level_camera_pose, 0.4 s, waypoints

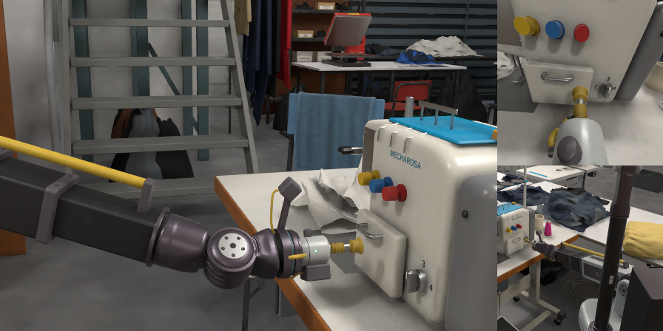R 164 313 756, 97 0 25, 23 -34 -91, 40. Camera 1184, 0 25 97, 100 -1 0
R541578439597500525523466409040

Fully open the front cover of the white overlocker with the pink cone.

R552579441597500525523466409000
